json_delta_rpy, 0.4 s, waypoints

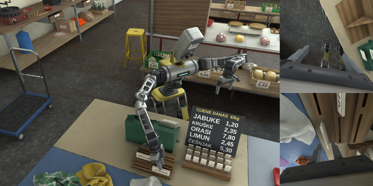R 593 -462 93, 31 18 -93, -68 73 -9, 32. L 358 188 297, 0 0 -100, 0 -100 0, 110. Base. Camera 1273 -933 1235, -73 35 -59, 44 90 0

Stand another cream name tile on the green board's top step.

{"right": {"position": {"x": 0.0, "y": 0.1, "z": -34.9}, "rotation": {"roll": -0.3, "pitch": 0.4, "yaw": 0.3}}, "left": {"position": {"x": 0.1, "y": -0.1, "z": -0.1}}, "base": {"forward": -0.1, "left": 0.0, "turn_left": 0.0}}
